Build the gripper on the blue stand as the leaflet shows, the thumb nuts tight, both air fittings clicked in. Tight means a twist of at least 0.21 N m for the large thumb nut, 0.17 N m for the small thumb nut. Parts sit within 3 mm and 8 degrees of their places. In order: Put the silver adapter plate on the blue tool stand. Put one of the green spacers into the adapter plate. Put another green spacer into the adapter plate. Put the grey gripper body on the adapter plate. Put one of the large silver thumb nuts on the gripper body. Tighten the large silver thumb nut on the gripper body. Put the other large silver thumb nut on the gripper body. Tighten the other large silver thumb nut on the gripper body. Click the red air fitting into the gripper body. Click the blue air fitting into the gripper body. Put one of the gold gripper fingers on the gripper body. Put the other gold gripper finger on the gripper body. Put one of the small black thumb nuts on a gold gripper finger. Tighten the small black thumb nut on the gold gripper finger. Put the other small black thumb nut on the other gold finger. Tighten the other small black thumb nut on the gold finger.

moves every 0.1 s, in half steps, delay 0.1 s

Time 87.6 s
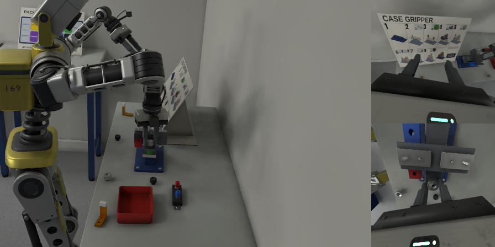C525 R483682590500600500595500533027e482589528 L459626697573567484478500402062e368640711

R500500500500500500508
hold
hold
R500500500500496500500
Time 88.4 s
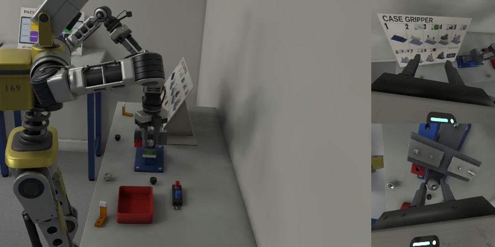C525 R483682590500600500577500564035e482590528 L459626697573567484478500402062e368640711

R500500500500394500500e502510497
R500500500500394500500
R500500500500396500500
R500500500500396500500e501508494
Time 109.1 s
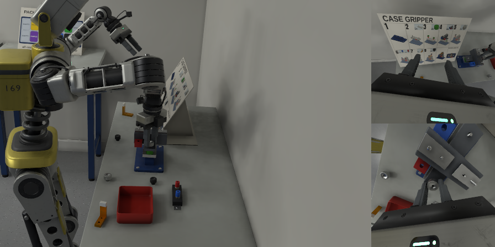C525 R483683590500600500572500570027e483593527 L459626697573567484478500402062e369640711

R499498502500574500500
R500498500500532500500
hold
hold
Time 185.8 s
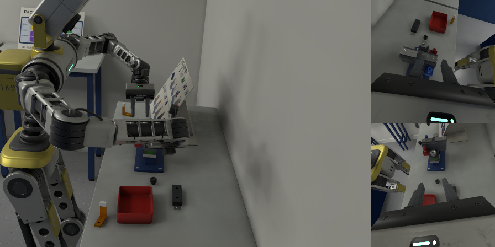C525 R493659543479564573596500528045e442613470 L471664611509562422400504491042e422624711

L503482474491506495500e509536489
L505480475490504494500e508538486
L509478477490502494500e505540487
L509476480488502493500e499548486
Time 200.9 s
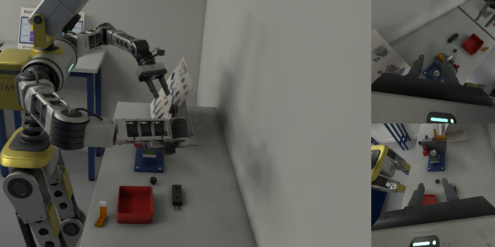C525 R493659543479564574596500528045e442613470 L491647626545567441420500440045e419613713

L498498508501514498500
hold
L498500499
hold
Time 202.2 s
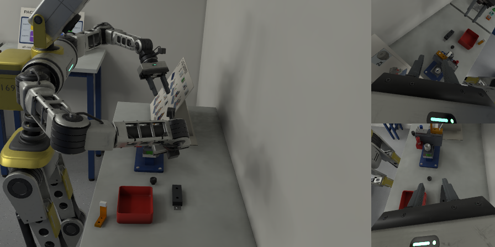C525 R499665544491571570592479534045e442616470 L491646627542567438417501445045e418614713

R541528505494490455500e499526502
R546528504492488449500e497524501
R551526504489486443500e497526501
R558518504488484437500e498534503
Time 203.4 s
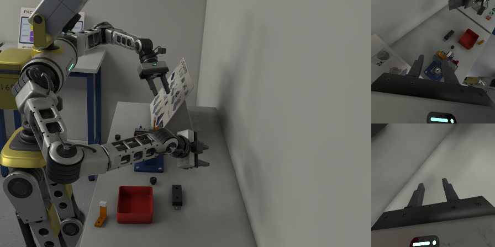C525 R533664544566547559485432571045e437636471 L491646627542567438417501445045e418613713

R522428478458490404500e467544502
R507422476454494404500e462542501
R491420476452496403500e461538500
R475420476448498403500
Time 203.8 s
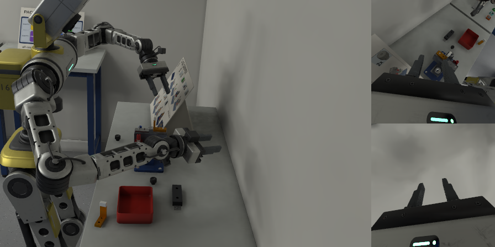C525 R536646539583505555445491583045e429646471 L491646627542567438417501445045e418613713

R459426479442502404500
R444436481437506406500
R431448488434506406500e445532503
R422462492432506410500e445528503
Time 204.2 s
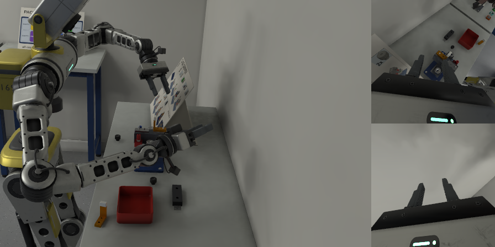C525 R526633535578476557462554575045e421650470 L491646627541567438417501445045e418613713

R415478499428506412500e446522501
R412496504426504416500e444516500
R410514508426502420500e444510500
R411532511426498425500e444506500
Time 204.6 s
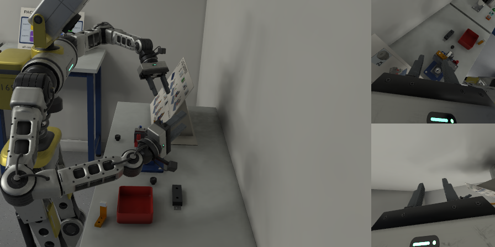C525 R508630535561466572513593533045e409655470 L491646627542567438417501445045e418613713

R414548508425496431500e447502499
R419562504424494435500e448498498
R422572499425490442500e450494499
R426580492426486448500e454490499
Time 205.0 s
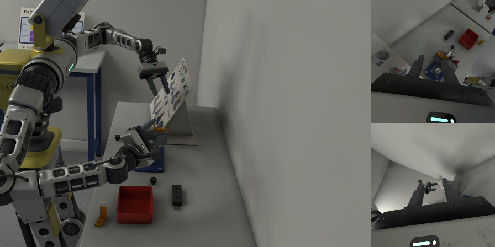C525 R490641536544485588559579484045e397655470 L491646627541567438417501445045e418613713

R432584481428482456500e457486498
R437584473432480463500e460484498
R441582466436478467500e464484498
R444578461441478475500e467484497
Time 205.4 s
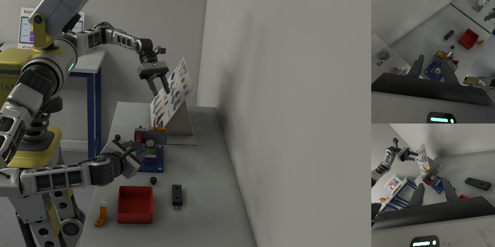C525 R475659532533520592583541461045e387652470 L491646627542567438417501445045e418613713

R447570456444478481500e469482498
R451562453449480484500
R458554453456480488500
R462546455460482493500
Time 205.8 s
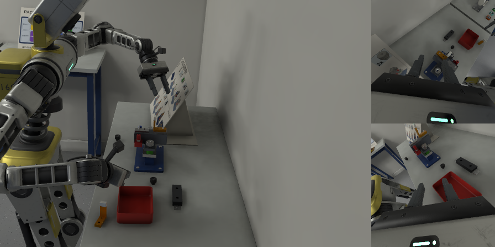C525 R464673522525551582593512465045e379649470 L491646627542567438417501445045e418613713

R467538458465484496500
R471530462471486497500
R477522468478488499500
R484514477484492500500
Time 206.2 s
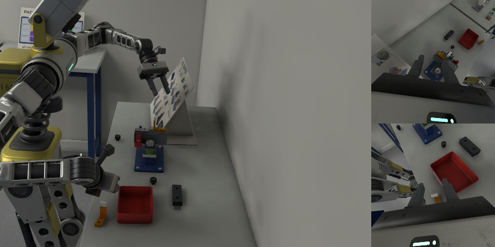C525 R457681513518569570597502474045e376645469 L491646627542567438417501445045e418613713

R490510485490494501500
R497504494
hold
hold
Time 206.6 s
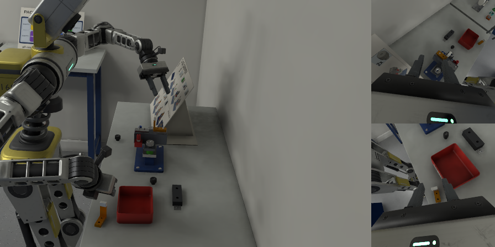C525 R455682510515573567597500477045e375644469 L491646627542567438417501445045e418613713

hold
hold
R500500500
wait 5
R497524501500498500497
R496550500500494500500
R496570500
R498578499498496499500
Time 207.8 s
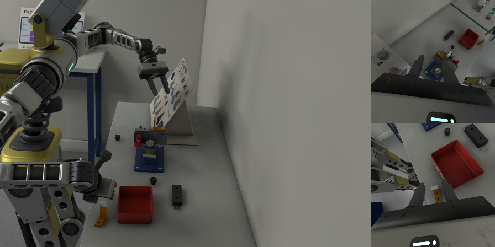C525 R455689510513573567598501480042e375645469 L491646627542567438417501445045e418613713

R498564499
R501544498
R500530500
R500524500
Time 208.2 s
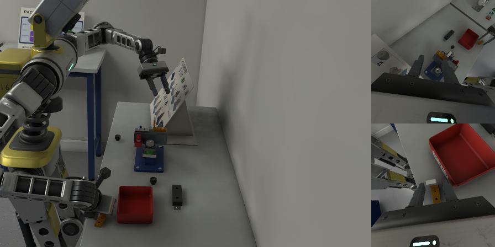C525 R454702510513573567598500481042e377648470 L491646627542567438417501445045e418613713

R498514499
hold
hold
R500500500500500500460
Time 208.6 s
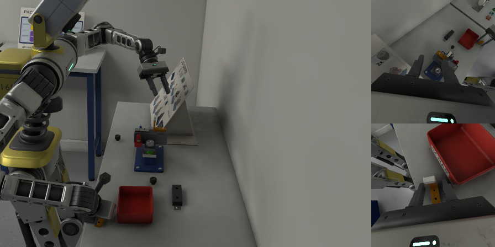C525 R454704510513573567598500481042e377648470 L491646627542567438417501445045e418613713

R500500500500500500460
R500500500500500500470
hold
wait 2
R501476505500504500500
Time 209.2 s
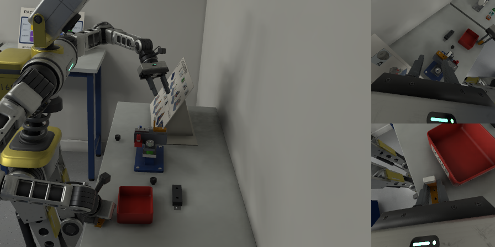C525 R454704510513573567598500481019e377648470 L491646627542567438417501445045e418613713

R505452515500508500500
R511432537500518500500
R518424557500528500500
R521420568500534500500
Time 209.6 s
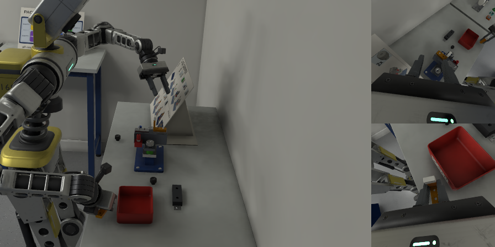C525 R456693516519574565596500471019e374646470 L491646627542567438417501445045e418613713

R526420566503536499500
R554434550503538499500
R582450534501538498500
R590464536502534501500
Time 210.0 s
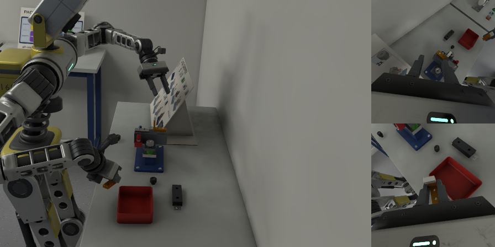C525 R465678528536573557585500447019e382645467 L491646627542567438417501445045e418613713

R584474546502530501500
R567482548500524500500e608452470
R548490541501520498500e581490496
R535496539501516498500e558550524
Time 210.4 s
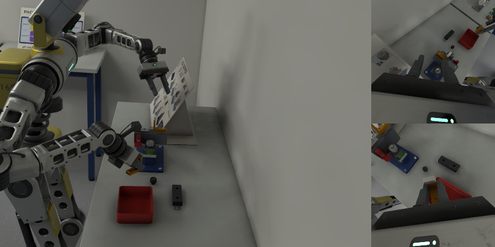C525 R481673537547574549573500431019e403638462 L491646627542567438417501445045e418613713

R532496544500514500500e555590545
R533496563499516502500e572602567
R532498588500520500500e591592583
R523496604500522500500
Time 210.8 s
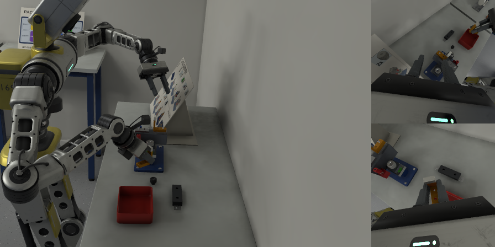C525 R487672546551573544565500424019e413653470 L491646627542567438417501445045e418613713

R510494607500522500500
R493490604500522500500
R479486601500524500500e568540618
R463480592500528500500e579506599
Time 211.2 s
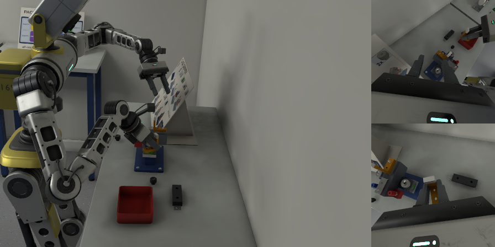C525 R489671569558574535552500415019e432669493 L491646627542567438417501445045e418613713

R452478579502530501500e606456573
R457480563502530501500e609432563
R470488547499528502500e584440567
R479490544501524503500e572434567
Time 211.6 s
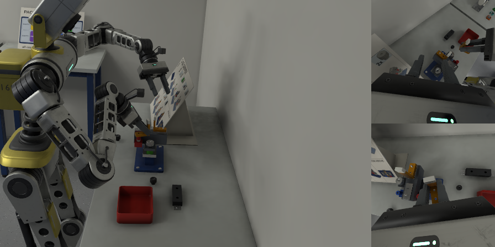C525 R480667586565573523533500406019e452663512 L491646627542567438417501445045e418613713

R488492549501526503500e580404569
R506496566499530502500e573390589
R516502572500530500500e547410594
R512512555502520501500e521446568
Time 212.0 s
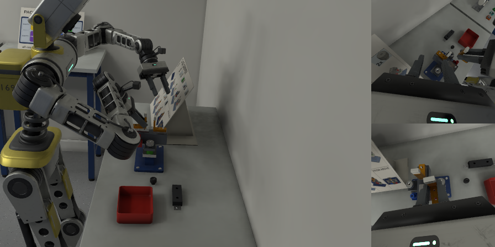C525 R478665597568573509513500401019e468645528 L491646627542567438417501445045e418613713

R506514529502510501500e509472533
R503508511e504490509
Re501498503 L500500500
hold
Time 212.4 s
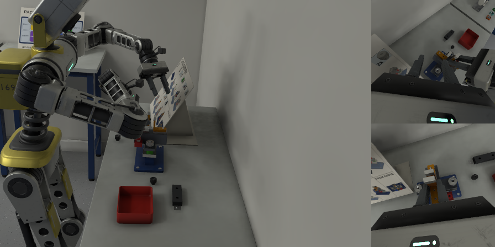C525 R480667605568573502503500400019e471637538 L491646627541567438417501445045e418613713

hold
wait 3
R500502500
R500506500500498500500e503494495
R500510500e505486496
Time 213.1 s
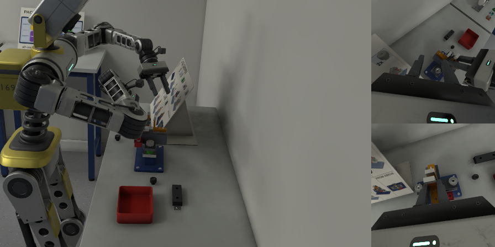C525 R480668605568573502503500400019e471637538 L491646627542567438417501445045e418613713

R500510500e505484499
R500510500e505484499
R500510500e504490498
R500510500e503488499
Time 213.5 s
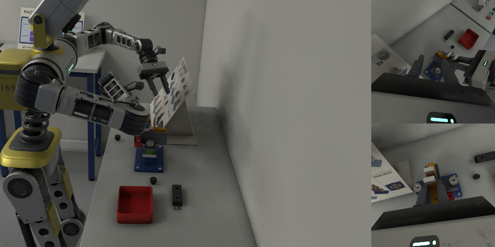C525 R480670605568573503504500400019e472633537 L491646627542567438417501445045e418613713

R500510500e504486500
R500510500e504486500
R500512500e504490498
R500506500e502490501
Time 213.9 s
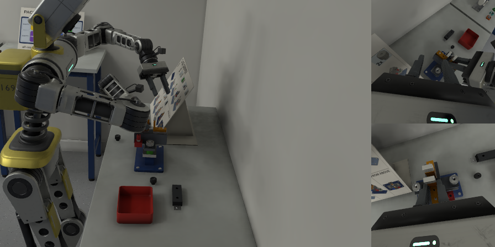C525 R480672605568573503504500400019e472631538 L491646627542567438417501445045e418613713

hold
hold
hold
R500502500499500502511
hold
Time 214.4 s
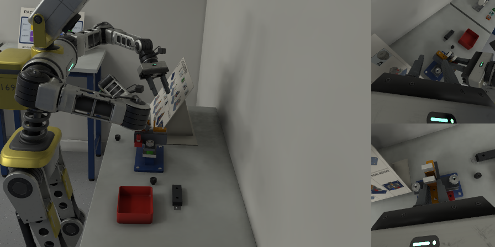C525 R480672605568573503504500400019e473630538 L491646627542567438417501445045e418613713

hold
hold
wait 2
R485484498e504482505 L504486516500490500500
R467466497500498500500e507456516 L508470535498480499500
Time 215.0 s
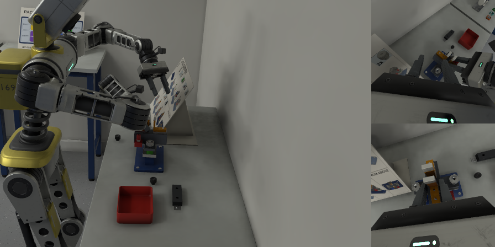C525 R480673605568574503504500400030e473630538 L491646627542567438417501445045e418613713

R443454490495492504500e509428521 L511450553498468499500
R430456473487486511503e507414511 L515438566498460499500
R438472448478474517500 L518432573498456499500
R458492425470464524500e501404443 L519430576498456499500
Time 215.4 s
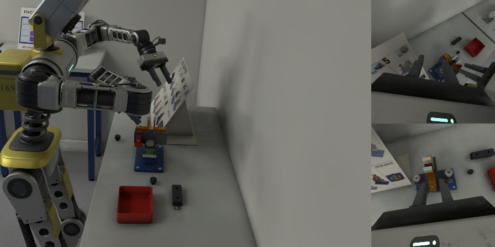C525 R470664602565576503510496401033e474617541 L493637637554566448430500428045e411611715

R491504412467456529500e496410396 L518432577500454500500
R518504409469454530504 L517430579501454498500
R536514410472452532500 L515434574499458497500
R546526416476450530500 L513440565499462497500
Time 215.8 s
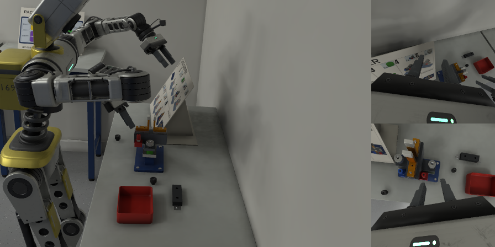C525 R466664585548587502541479411037e473602521 L496622654569565468458500409045e407609716

R550544430479448532500 L509454552500470500500
R549562443482446531504 L508470535500478500500
R551574456483444529500 L506484517
R550580466487446527500 L501496505
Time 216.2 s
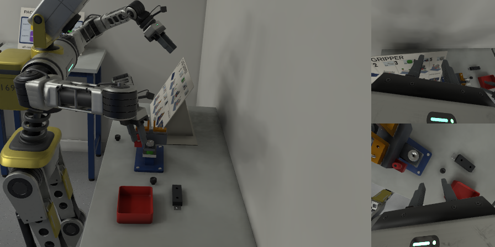C525 R477673570526597502575481437041e466606498 L499612665575564484480500402045e407607716

R546580473491450527500
R542574476495454525503
R533558482497464517500e506520510
R522538490498476511500
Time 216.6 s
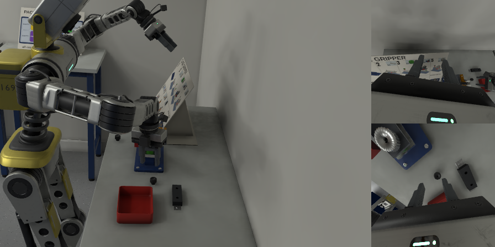C525 R486690563505600500595495469044e466614496 L499611666575564485481500402045e407607716

R510518494499488506500
hold
R500500500
hold
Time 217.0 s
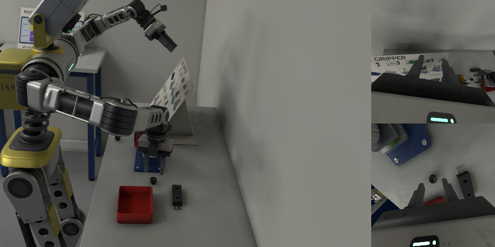C525 R489695562500600500598500480044e467616498 L499611666575564485481500402045e407607716

hold
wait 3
R500516500
R500532500
R498534499
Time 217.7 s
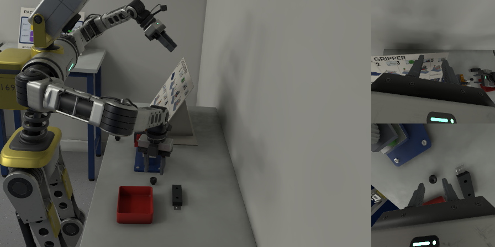C525 R489696562500600500598500480044e467616498 L499611666575564485481500402045e407607716

R498526499
R499522502
R499520502
R500512500
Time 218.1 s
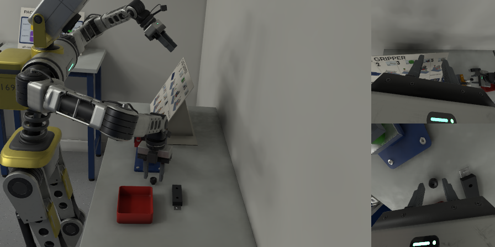C525 R489702562500600500598500480044e467620499 L499611666575564485481500402045e407607716

hold
hold
R500500500500500500460
R500500500500500500460
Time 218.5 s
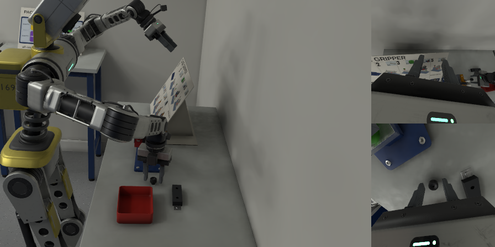C525 R489704562500600500598500480035e467621499 L499611666575564485481500402045e407607716

R500500500500500500465
hold
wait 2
R501478503500496500500
R501456505500488500500
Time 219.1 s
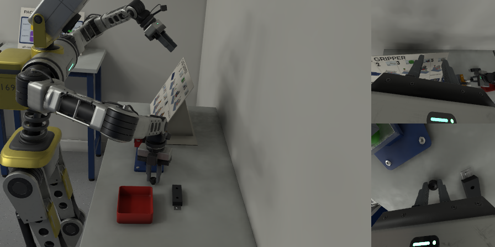C525 R489703562500600500598500480022e467621499 L499611666575564485481500402045e407607716

R503432515500466500500
R503418527500442500500
R505408535500428500500
R504410537500422500500
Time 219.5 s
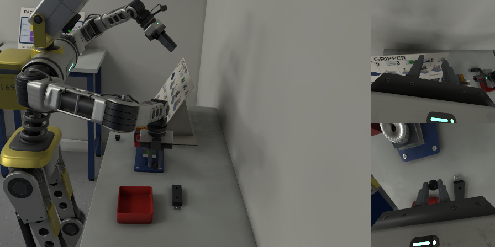C525 R490688566500600500599500511022e468614500 L499611666575564485481500402045e407607716

R505414542500420500500
R506422550500418500500
R507436564500416500500
R509452577500416500500e519476571
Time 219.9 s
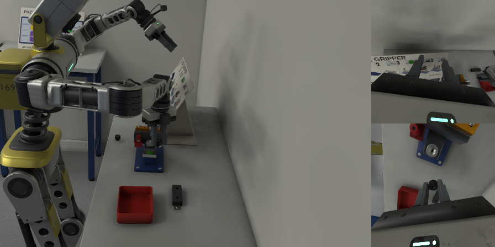C525 R491670576500600500576500565022e470606506 L499611666575564485481500402045e407607716

R510470587500418500500
R510484594500420500500
R510496594500424500500
R511502585501434498500
